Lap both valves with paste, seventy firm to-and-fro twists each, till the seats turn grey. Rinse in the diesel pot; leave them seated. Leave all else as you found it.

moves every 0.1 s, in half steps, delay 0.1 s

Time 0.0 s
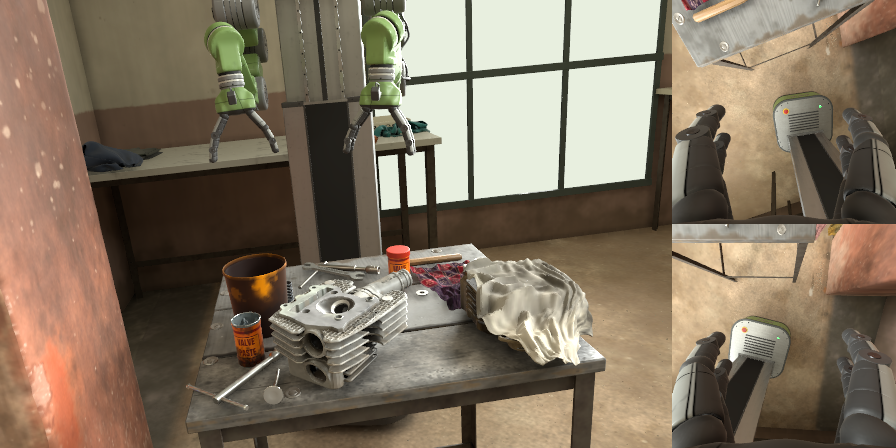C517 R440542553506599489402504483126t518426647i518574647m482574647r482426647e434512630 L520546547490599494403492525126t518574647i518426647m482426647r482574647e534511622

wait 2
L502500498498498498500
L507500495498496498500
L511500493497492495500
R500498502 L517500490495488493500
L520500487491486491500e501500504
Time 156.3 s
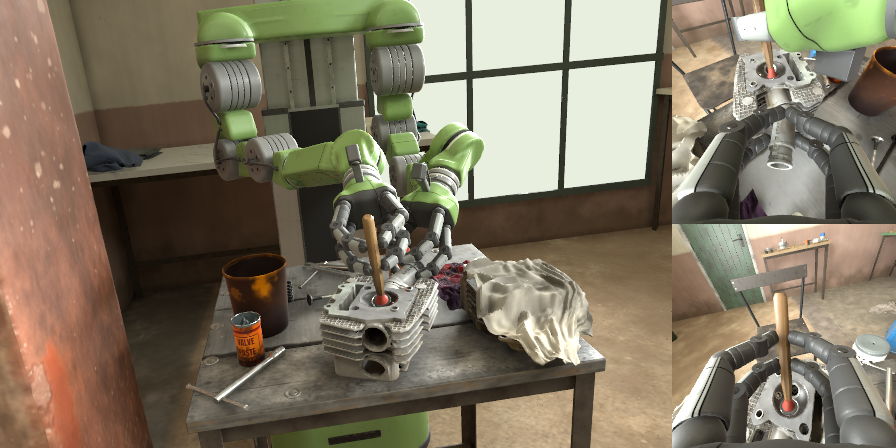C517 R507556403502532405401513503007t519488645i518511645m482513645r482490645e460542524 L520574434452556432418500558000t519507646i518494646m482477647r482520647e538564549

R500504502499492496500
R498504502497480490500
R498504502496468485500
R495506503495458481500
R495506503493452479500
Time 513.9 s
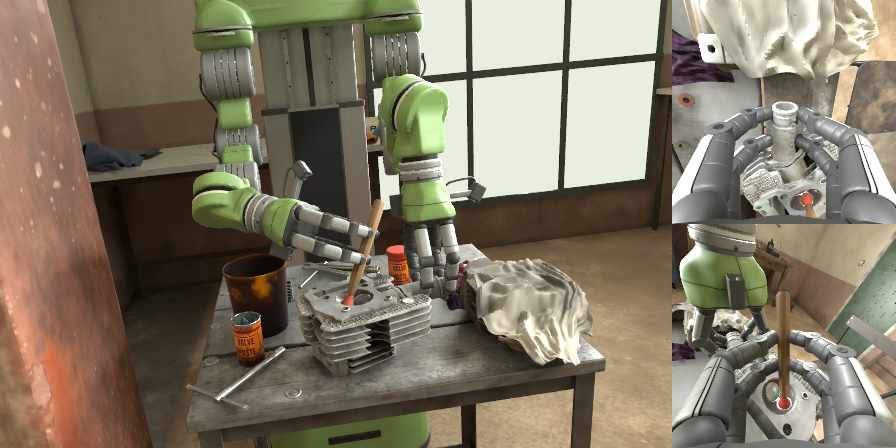C517 R504557414586520453463461415007t518488646i518512646m482511646r482488645e441554517 L529577422504598482511482402023t518520646i518481646m482480646r482520646e530541506

R497502495517464510500
R497502495515462510500
R497502495515462510500
R498502498513468510500
R498504502501494504500
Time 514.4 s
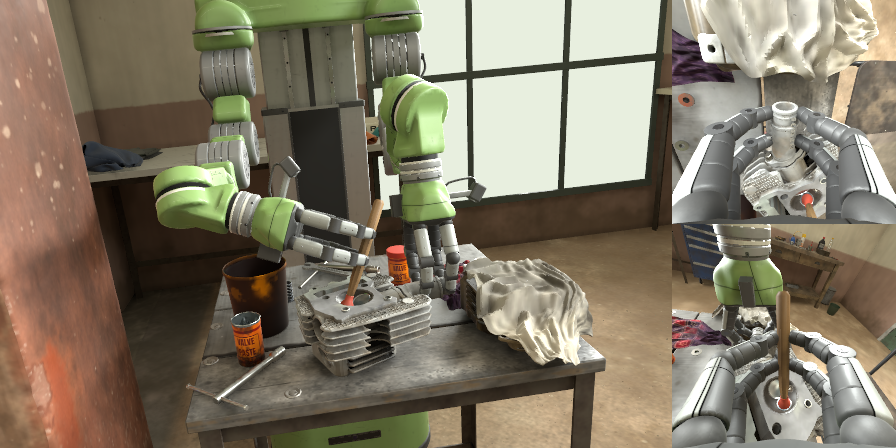C517 R504557413594533492501474403007t518488646i518511646m482511646r482488645e440538495 L529577422504598482511482402023t518520646i518481646m482480646r482520646e530541506

R499506506490520497500
R499506510487534494500
R499506508485536492500
R501506506485536492500
R501506506485536492500
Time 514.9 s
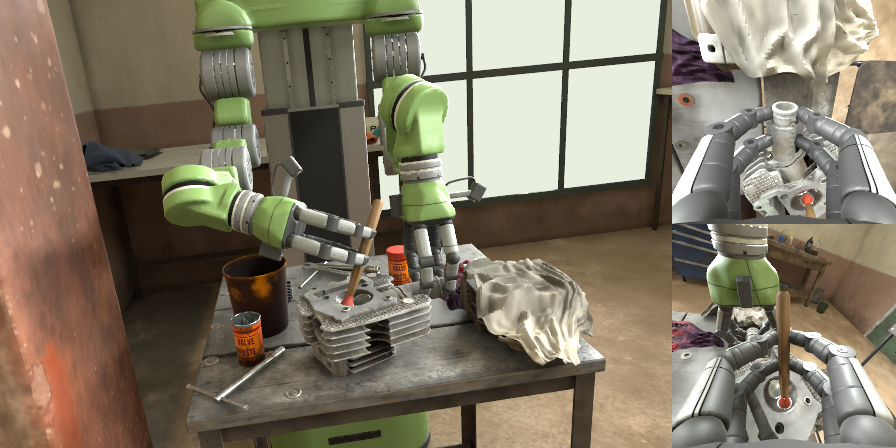C517 R504557414593529477486468406007t518488646i518512646m482511646r482488645e440545505 L528577422504598482511482402023t518520646i518481646m482480646r482520646e530541506

R501506506485538492500
R501506506485538492500
R501506506485536492500
R501506506485536492500
R501506506485538492500
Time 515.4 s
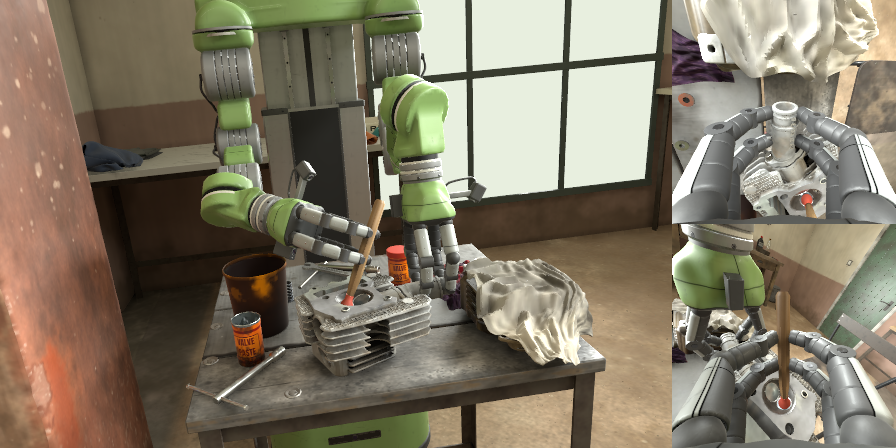C517 R504557414581517444454459421007t518488646i518511646m482511646r482488645e441557525 L529577422504598482511482402023t518520646i518481646m482480646r482520646e530541506

R503506505485538492500
R503506505485538492500
R501506504485534492500
R499506504491522495500
hold
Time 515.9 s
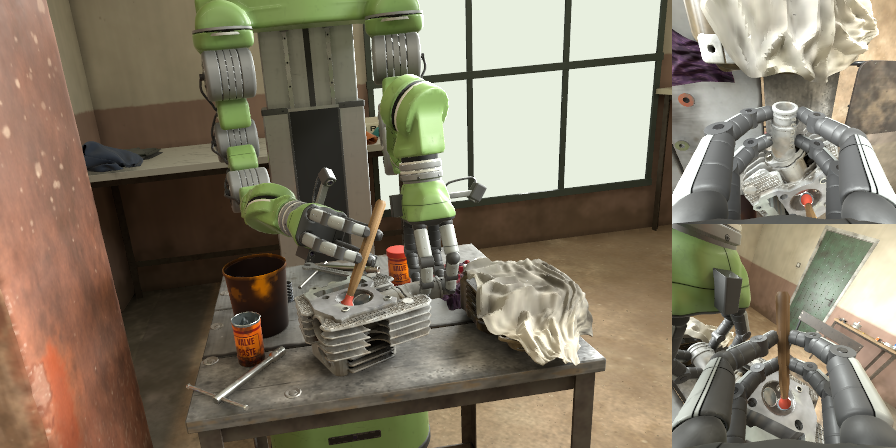C517 R504557414559502419429455447007t518488646i518511646m482511646r482488645e443562538 L529577422504598482511482402023t518520646i518481646m482480646r482520646e530541506

hold
hold
R498504500506486503500
R496502499511470508500
R494502497515464508500
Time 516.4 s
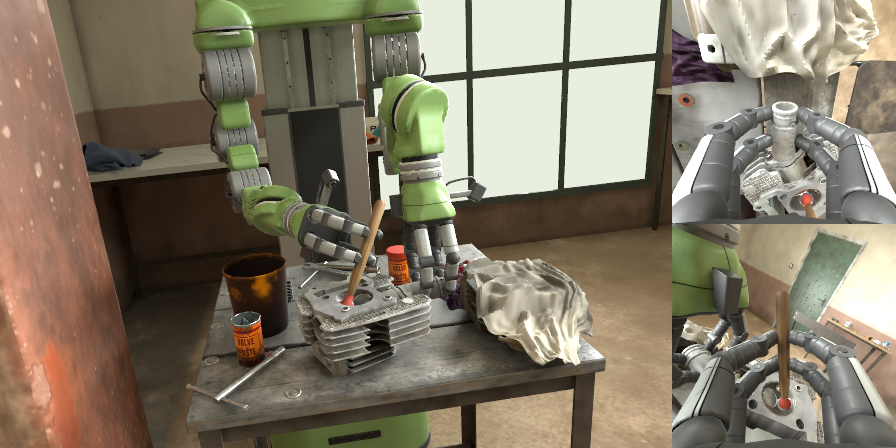C517 R504557414559502419429455446007t518488646i518511646m482511646r482488645e443562538 L529577422504598482511482402023t518520646i518481646m482480646r482520646e530541506

R494502497515464508500
R494502497515464510500
R494502497515464510500
R496502497515464510500
R496502497517462510500
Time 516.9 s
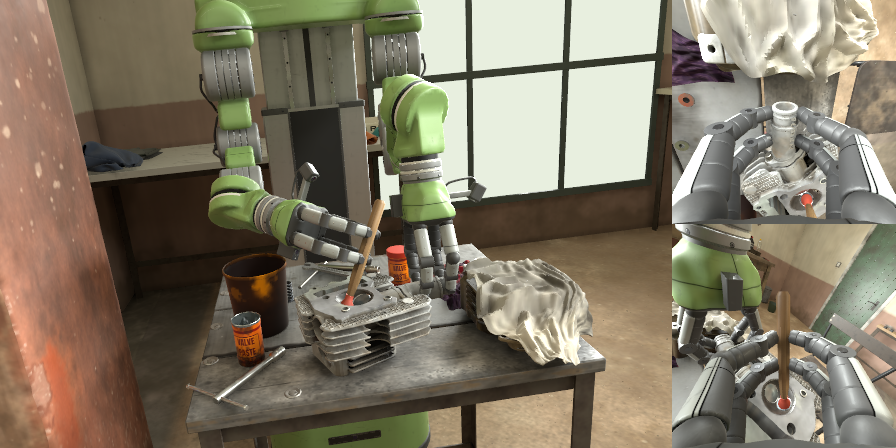C517 R504557414581516444454459421007t518488646i518512646m482511646r482488645e441558524 L529577422504598482511482402023t518520646i518481646m482480646r482520646e530541506

R496502497517462510500
R497502495515464510500
R497502495515464510500
R497502495515464510500 Li499516494m499516494r499483494
R497502495515464510500
